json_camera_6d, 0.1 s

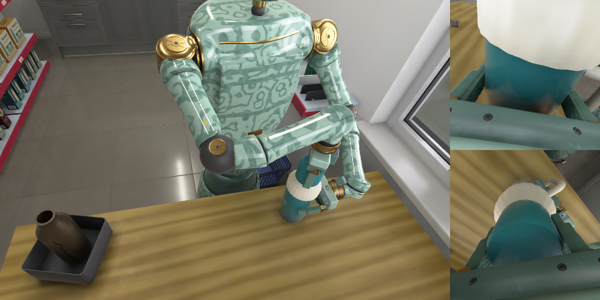R 251 71 765, -7 68 73, 34 -67 66, 74. L 235 162 860, -98 21 -3, -17 -73 66, 93. Base. Camera 817, 5 -68 -73
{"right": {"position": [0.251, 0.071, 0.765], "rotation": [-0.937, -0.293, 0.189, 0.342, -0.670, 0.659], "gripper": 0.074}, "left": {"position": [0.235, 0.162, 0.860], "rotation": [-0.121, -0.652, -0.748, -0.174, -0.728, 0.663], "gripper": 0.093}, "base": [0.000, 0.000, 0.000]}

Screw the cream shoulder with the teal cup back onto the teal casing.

{"right": {"position": [0.251, 0.071, 0.766], "rotation": [-0.924, -0.320, 0.211, 0.378, -0.666, 0.643], "gripper": 0.069}, "left": {"position": [0.235, 0.163, 0.860], "rotation": [-0.123, -0.650, -0.750, -0.189, -0.727, 0.660], "gripper": 0.087}, "base": [0.000, 0.000, 0.000]}
